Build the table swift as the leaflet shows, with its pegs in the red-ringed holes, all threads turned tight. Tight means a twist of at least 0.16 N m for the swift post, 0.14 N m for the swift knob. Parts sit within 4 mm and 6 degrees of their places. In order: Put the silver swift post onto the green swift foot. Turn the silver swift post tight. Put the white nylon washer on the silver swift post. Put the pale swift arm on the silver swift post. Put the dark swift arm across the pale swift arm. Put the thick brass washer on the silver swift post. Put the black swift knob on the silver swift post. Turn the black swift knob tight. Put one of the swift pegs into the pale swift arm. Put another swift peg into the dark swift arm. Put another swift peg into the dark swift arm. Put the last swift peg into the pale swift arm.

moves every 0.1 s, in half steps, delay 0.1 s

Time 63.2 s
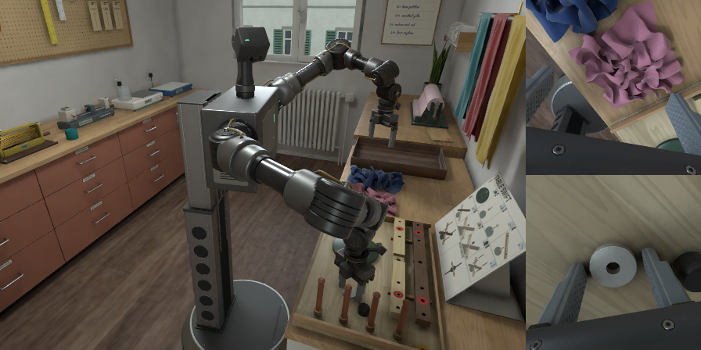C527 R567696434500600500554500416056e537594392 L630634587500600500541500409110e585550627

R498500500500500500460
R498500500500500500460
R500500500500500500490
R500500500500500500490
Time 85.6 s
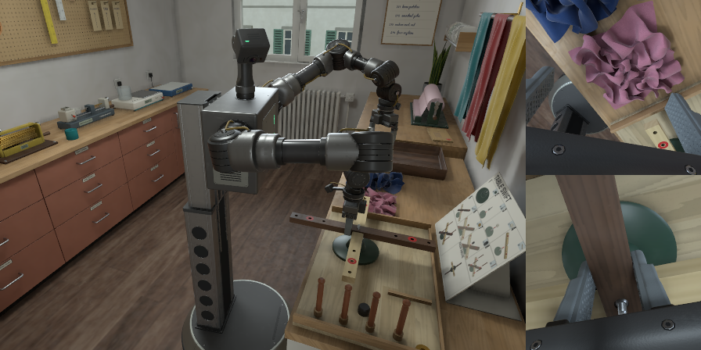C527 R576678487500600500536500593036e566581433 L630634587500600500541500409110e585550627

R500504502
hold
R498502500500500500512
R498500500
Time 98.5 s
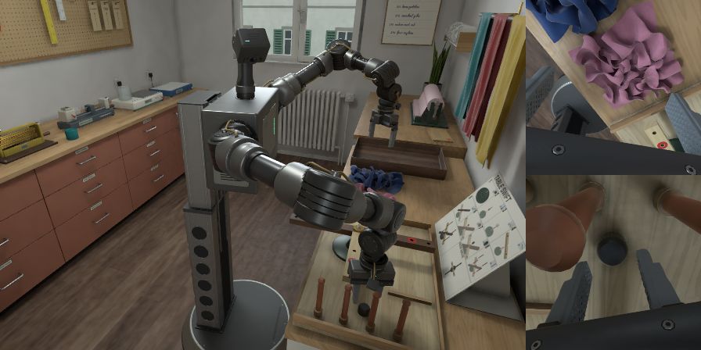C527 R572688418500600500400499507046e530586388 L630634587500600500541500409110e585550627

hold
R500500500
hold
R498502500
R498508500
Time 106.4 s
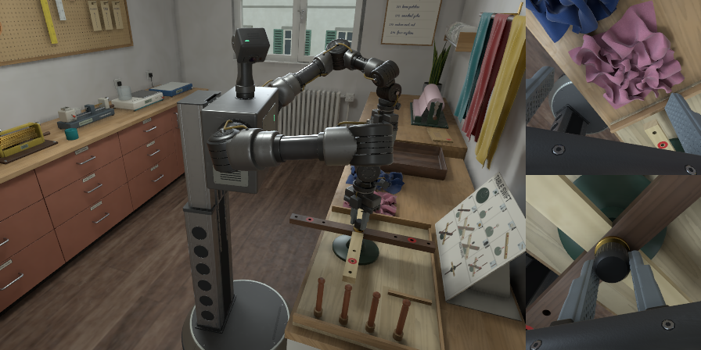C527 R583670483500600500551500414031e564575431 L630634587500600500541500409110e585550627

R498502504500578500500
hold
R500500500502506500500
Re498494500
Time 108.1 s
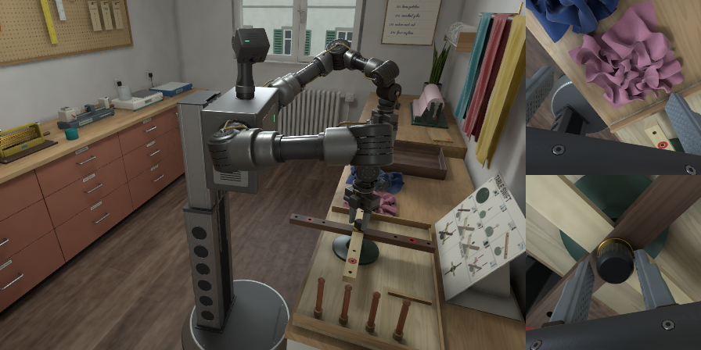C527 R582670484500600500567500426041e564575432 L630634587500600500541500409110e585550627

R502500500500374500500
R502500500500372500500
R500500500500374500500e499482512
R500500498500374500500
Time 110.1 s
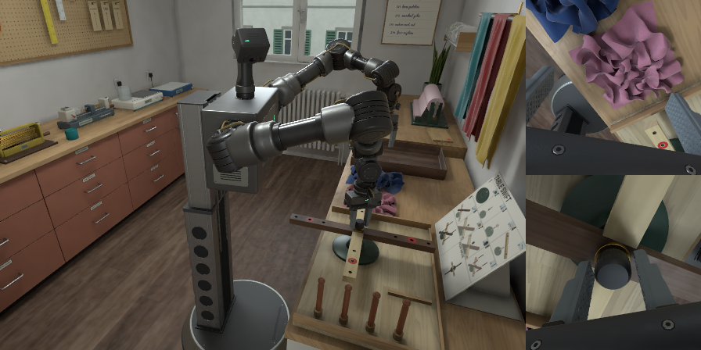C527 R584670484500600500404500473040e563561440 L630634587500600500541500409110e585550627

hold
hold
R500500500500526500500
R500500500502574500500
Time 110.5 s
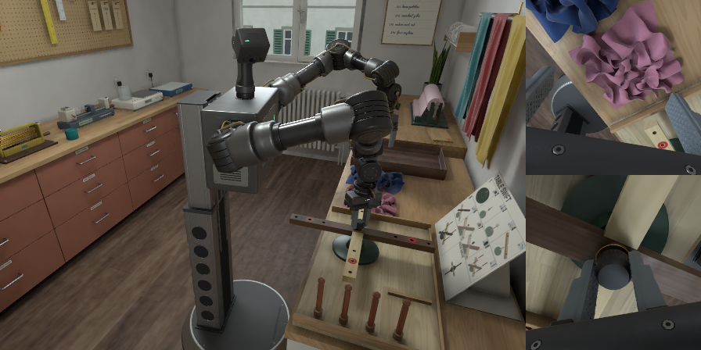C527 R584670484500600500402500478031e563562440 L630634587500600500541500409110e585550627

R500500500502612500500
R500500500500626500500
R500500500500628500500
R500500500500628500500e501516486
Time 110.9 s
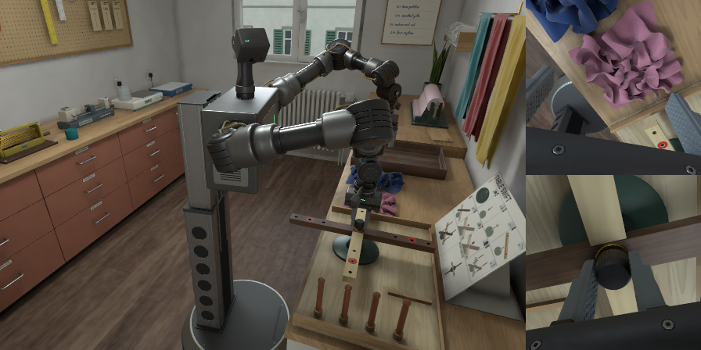C527 R584670484500600500412500547031e563565438 L630634587500600500541500409110e585550627

R500500500500628500500
R500500500500628500500
R500500500500626498500
R500500500500626498500e501516490
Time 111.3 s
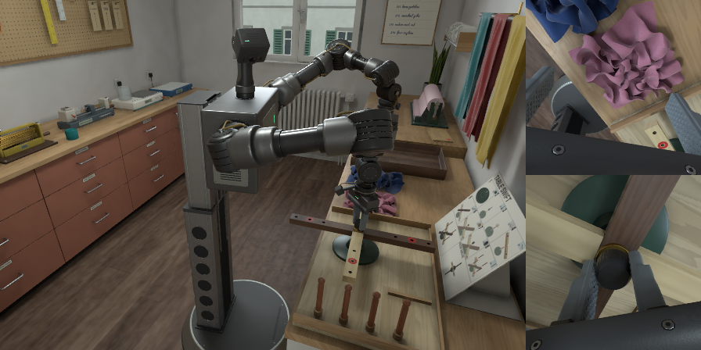C527 R584670484500600500482500598031e564569435 L630634587500600500541500409110e585550627

R500500500500626500500
R500500500500628500500
R500500500500630500500
R500500500500628500500e501516490
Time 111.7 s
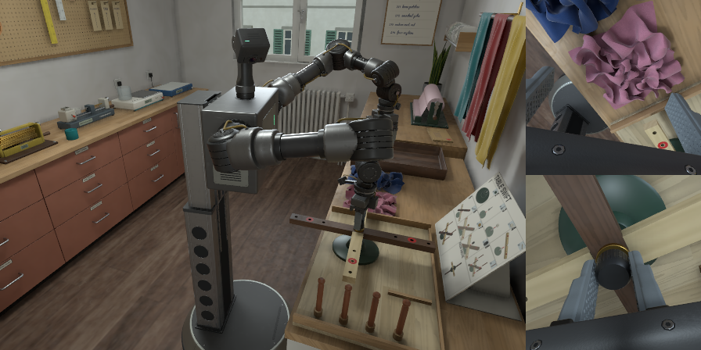C527 R584670484500600500565500576031e564573433 L630634587500600500541500409110e585550627

R500500500500628500500
R500500498500626500500
R500500498500626500500e500498502
R500500498500628500500e500488506
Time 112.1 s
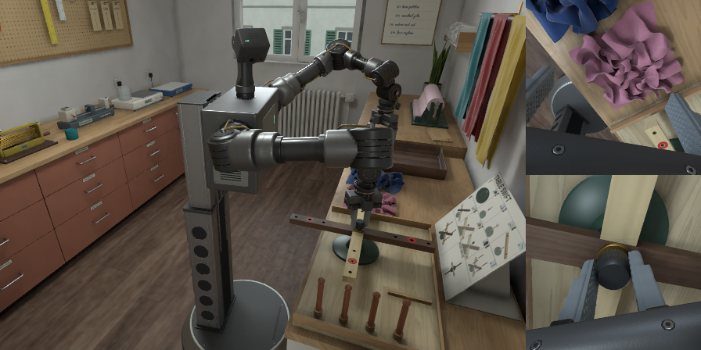C527 R584671484500600500600500497031e564577431 L630634587500600500541500409110e585550627

R500500498500628500500
R498498500500628500500e500504500
R498498498500628500500e500494504
R498498500500628500500
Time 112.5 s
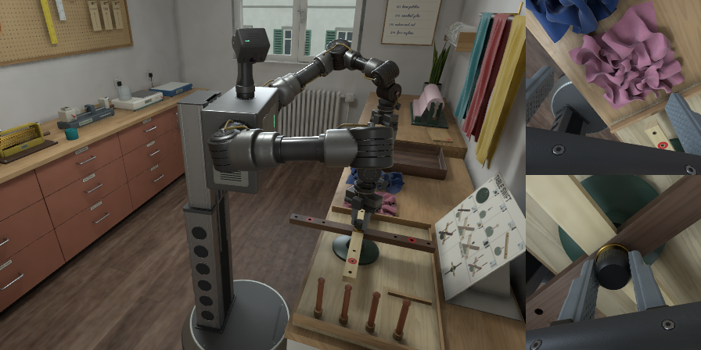C527 R584671484500600500560500420031e564577431 L630635587500600500541500409110e585550627

R498498500500602500500
R498498500500552500500
R498498500500516500500
hold
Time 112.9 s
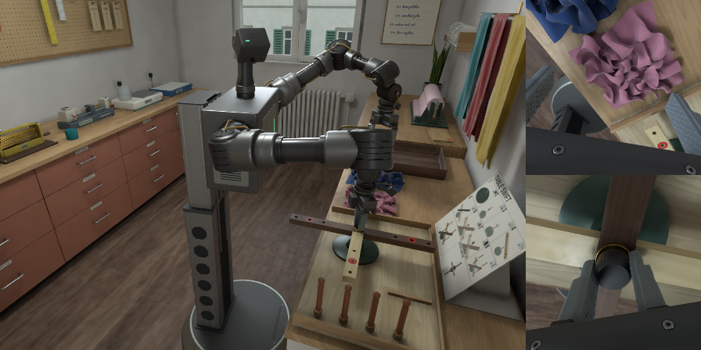C527 R584671484500600500508500400031e564578431 L630635587500600500541500409110e585550627

hold
R498498500500500500510
Re500492504
hold
hold
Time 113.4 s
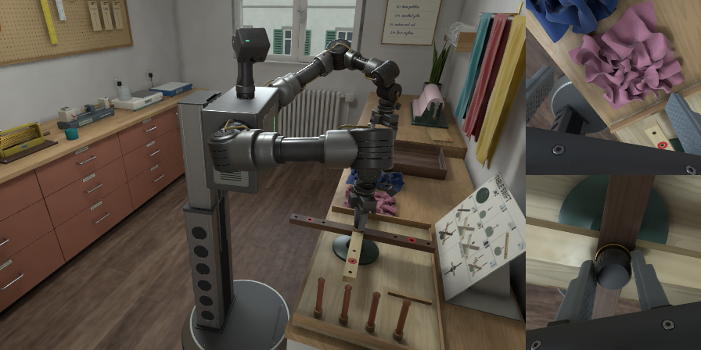C527 R584670484500600500507500400041e564578431 L630634587500600500541500409110e585550627

R500500500500492500500
R500500500500450500500
R500500498500404500500
R500500498500378500500e499480512
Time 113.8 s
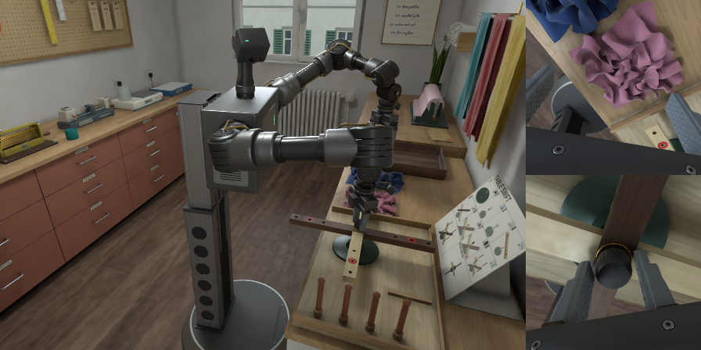C527 R584670484500600500529500404041e564577431 L630635587500600500541500409110e585550627

R500500500500374500500
R500500500500372500500
R500500500500372500500e499480510
R500500500500372500500
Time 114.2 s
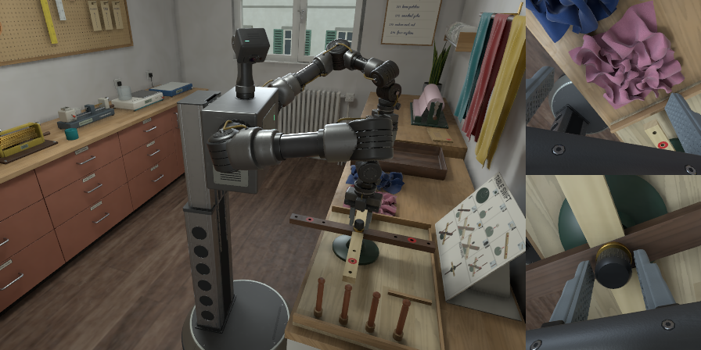C527 R584671484500600500593500462041e564573433 L630634587500600500541500409110e585550627

R500500500500372500500
R500498500500372498500e497478512
R500500500500372498500
R498500500500372500500
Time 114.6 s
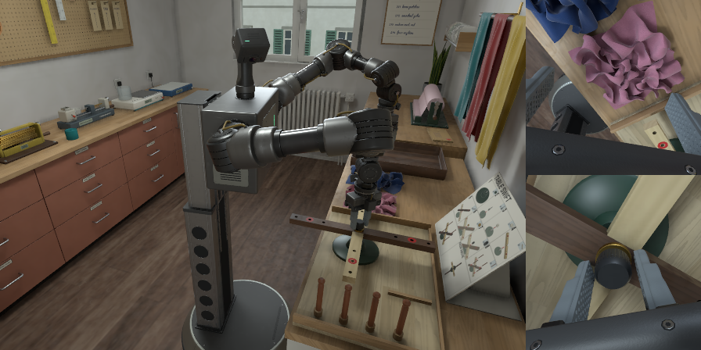C527 R584671484500600500587500549041e564569435 L630635587500600500541500409110e585550627

R498500500500372500500e499480516
R500500500500372500500
R500498500500370500500
R500500500500372500500e497480516
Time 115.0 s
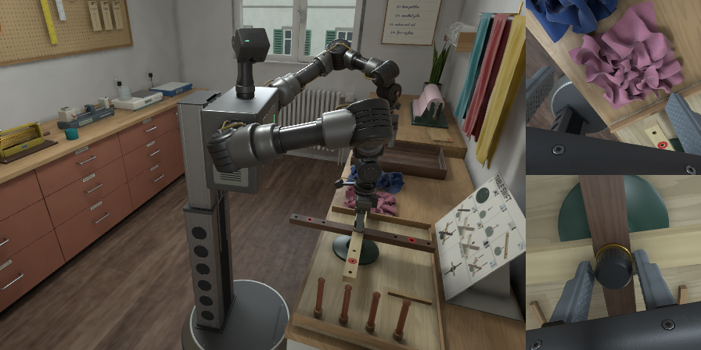C527 R584671484500600500516500599041e563565438 L630634587500600500541500409110e585550627

R500500500500372500500
R500500500500372500500e500494506
R500498500500372500500
R500500498500372500500
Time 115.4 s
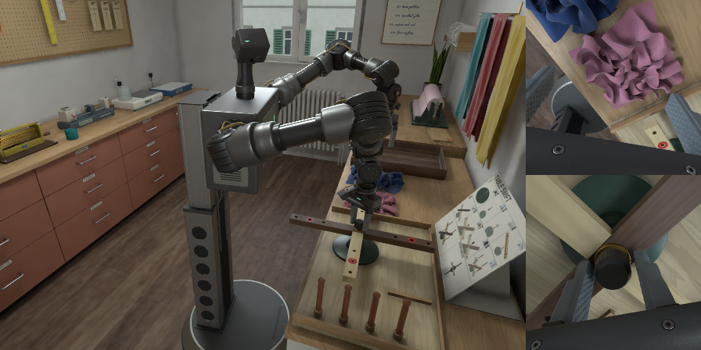C527 R584671484500600500433500574041e563562441 L630634587500600500541500409110e585550627

R500500500500370500500e500502496
R498500500500370500500
R500500500500380500460
R500500500500422500500
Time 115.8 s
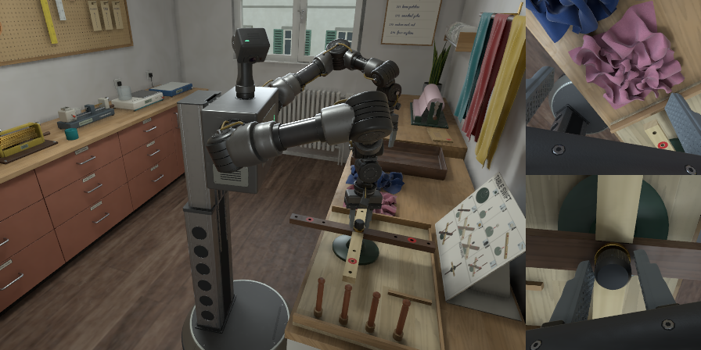C527 R584671484500600500400500494041e563562440 L630634587500600500541500409110e585550627

R500500500500468500500
hold
R500500500500508500500
R500500500500550500500
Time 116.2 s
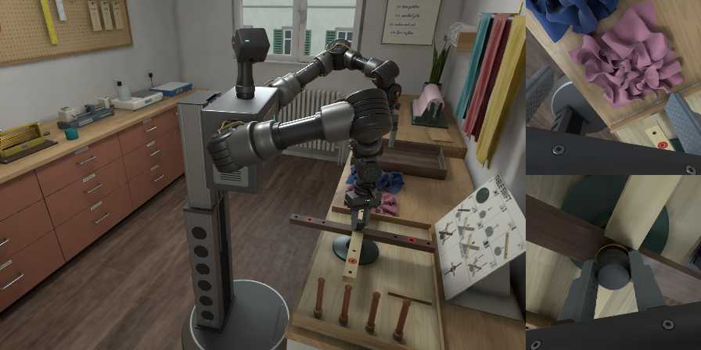C527 R584671484500600500404500470031e563560441 L630634587500600500541500409110e585550627

R500500500500596500500
R500500500500624500500
R500498500500628500500e501518484
R500498500500628500500
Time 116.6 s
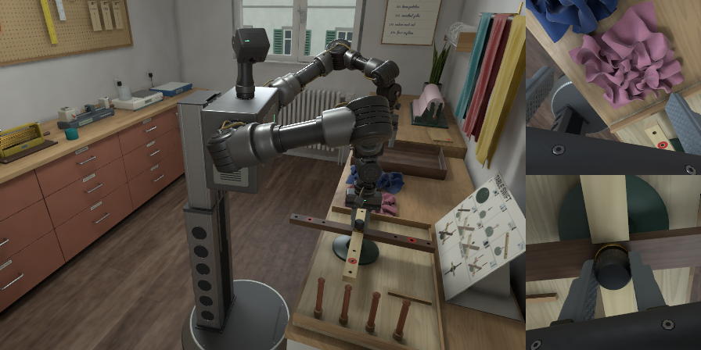C527 R584671484500600500406500535031e563564439 L630634587500600500541500409110e585550627

R500498500500628498500
R500498500500630498500e501518486
R500498500500630500500
R500498500500628500500
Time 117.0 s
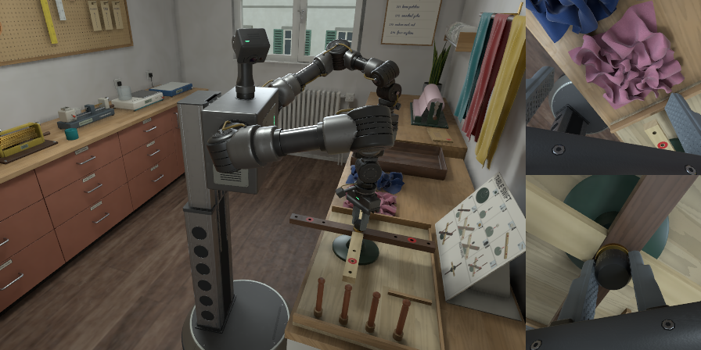C527 R584671484500600500480500598031e564569436 L630634587500600500541500409110e585550627

R500498500500628498500e501516490
R500498500500628498500
R500498500500628500500
R500498500500628500500
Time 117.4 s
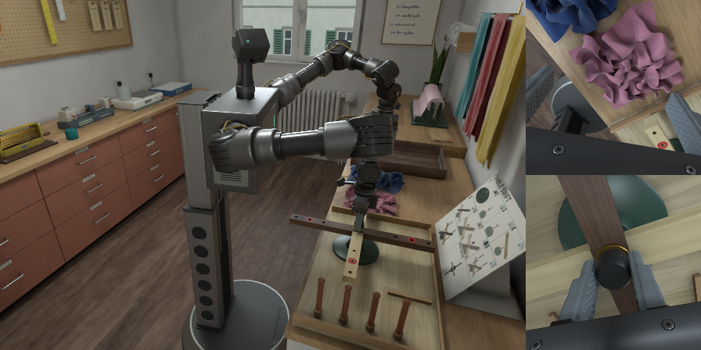C527 R584671484500600500555500583031e564572434 L630634587500600500541500409110e585550627

R500498500500628500500e500512492
R500498500500628500500
R500498500500628500500
R500498500500628500500e500514494
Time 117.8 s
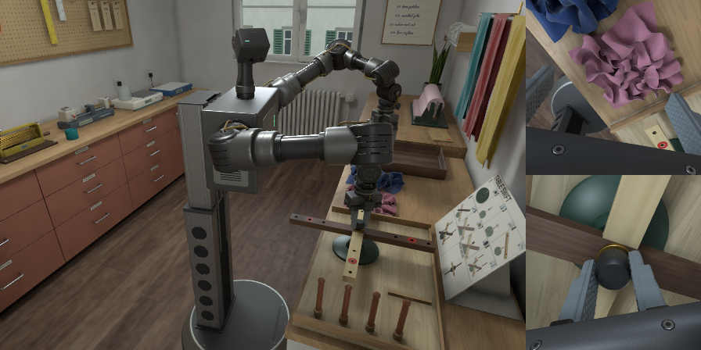C527 R584671484500600500600500509031e564575432 L630634587500600500541500409110e585550627

R500498500500628500500e500492504
R500498500500628500500
R498498500500628500500e500506498
R500498500500628500500
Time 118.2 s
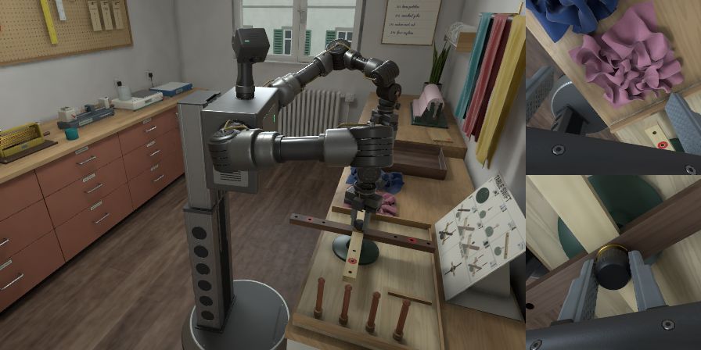C527 R584671484500600500569500427031e564577432 L630634587500600500541500409110e585550627

R500498500500620500500
R498498500500576500500
R498498500500532500500
hold
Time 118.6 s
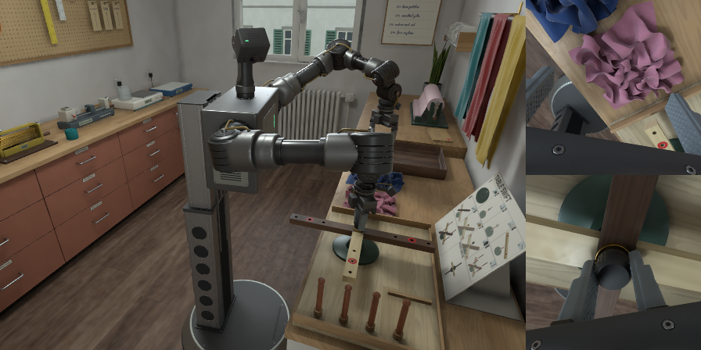C527 R584671484500600500508500400031e564580431 L630634587500600500541500409110e585550627

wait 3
R498496500
hold
hold
R498496500500500500510
hold
hold
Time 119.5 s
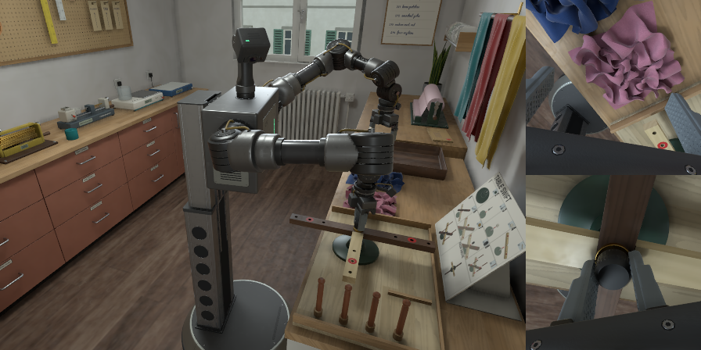C527 R584671484500600500507500400036e564580431 L630635587500600500541500409110e585550627

R498498500
R500500500500474500500
R500500500500426500500e500484508
R500500500500388500500
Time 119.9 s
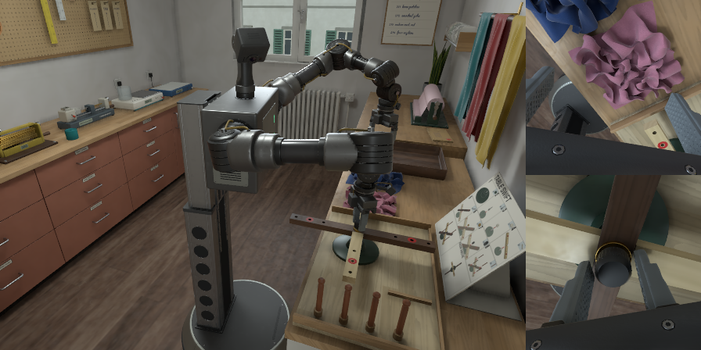C527 R583671484500600500520500402041e564580431 L630634587500600500541500409110e585550627

R500498500500374500500
R498498500500372500500e499480510
R500500500500372500500
R500500500500372500500
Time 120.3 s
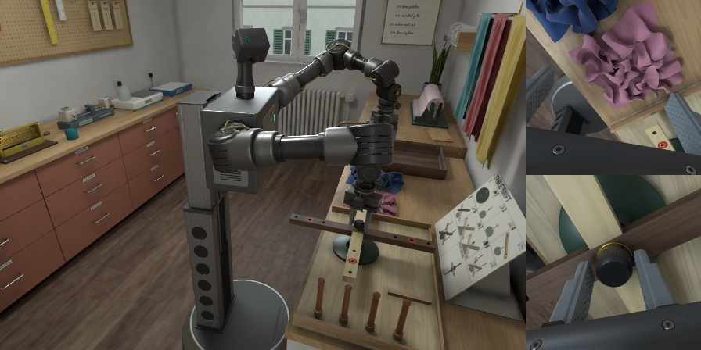C527 R583670484500600500588500452041e564576432 L630634587500600500541500409110e585550627

R500500500500372500500e499480510
R500498500500372500500
R500500500500372500500
R498500500500372500500e497478510
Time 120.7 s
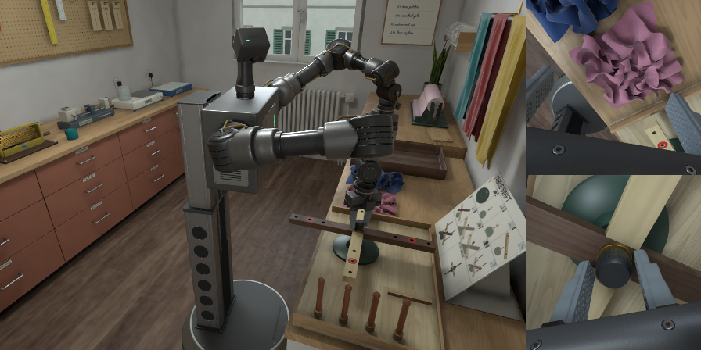C527 R583670484500600500592500539041e564572434 L630634587500600500541500409110e585550627

R500500500500372500500
R500500500500372500500
R500498500500372500500e497478510
R500498500500374500500
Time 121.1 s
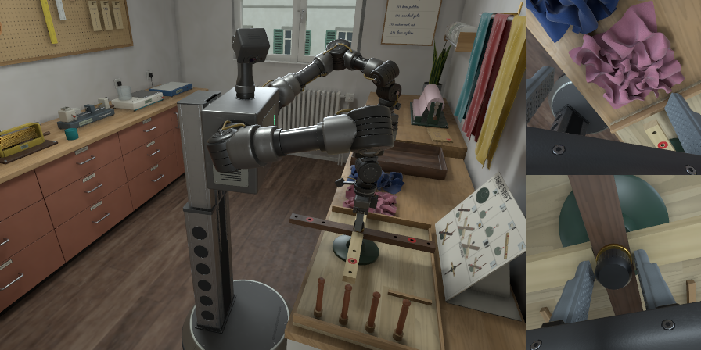C527 R583671484500600500527500596041e564568436 L630634587500600500541500409110e585550627

R498500500500372500500
R498500500500372500500e497478514
R500500500500370500500
R500498500500372500500
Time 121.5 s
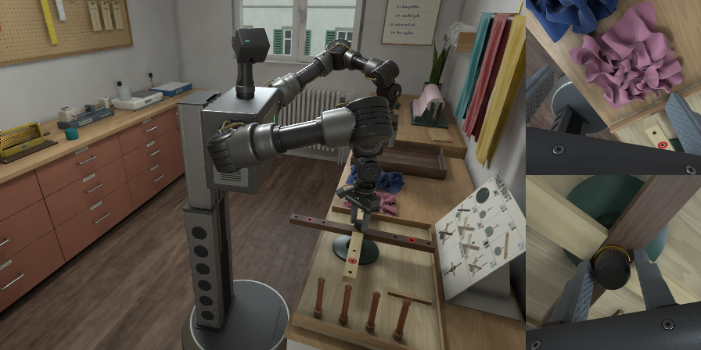C527 R583671484500600500442500581041e563564439 L630634587500600500541500409110e585550627

R500500500502372500500
R500500500500374500500e500498498
R500500498500372500500
R500500500500398500460
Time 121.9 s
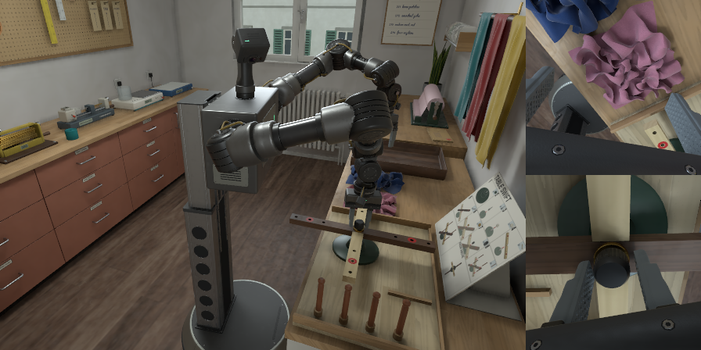C527 R583670484500600500400500505041e563561441 L630634587500600500541500409110e585550627

R500500500500446500500
hold
hold
hold
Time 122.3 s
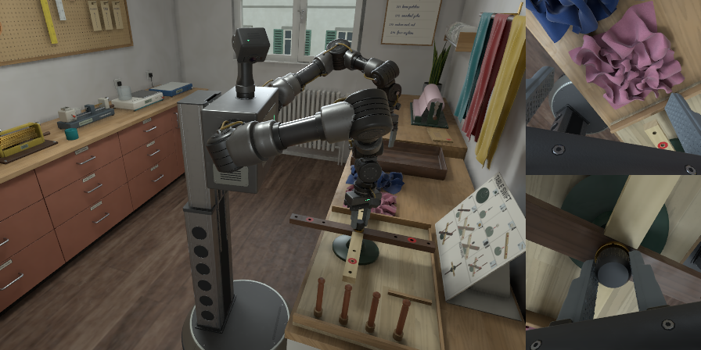C527 R584671484500600500405500470032e563560441 L630635587500600500541500409110e585550627

hold
R498498500500526500500
R498498500500574500500
R498498500500612500500e501514488
R498498500500626500500
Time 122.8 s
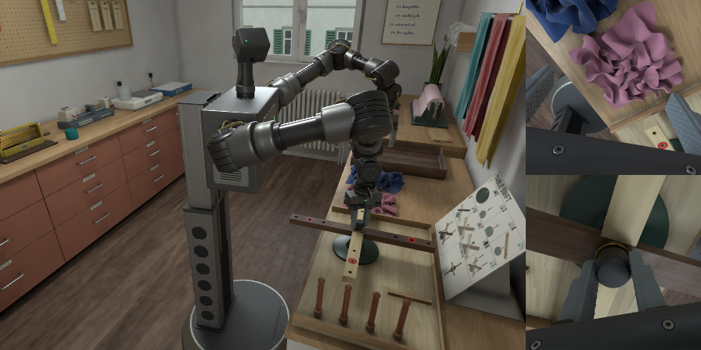C527 R584671484500600500400500492031e563562440 L630635587500600500541500409110e585550627

R498498500500628500500
R498498500502630500500e501518484
R498498500502628500500
R496498500500628500500
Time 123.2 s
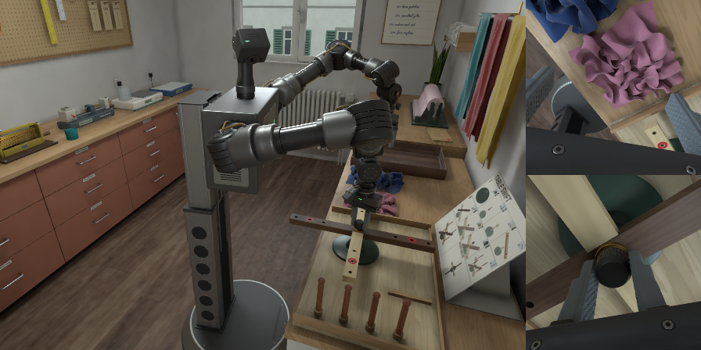C527 R584671484500600500431500572031e563565437 L630634587500600500541500409110e585550627

R496498500500628500500
R496498500500626500500e501516488
R496498500500628500500
R496498500500630500500
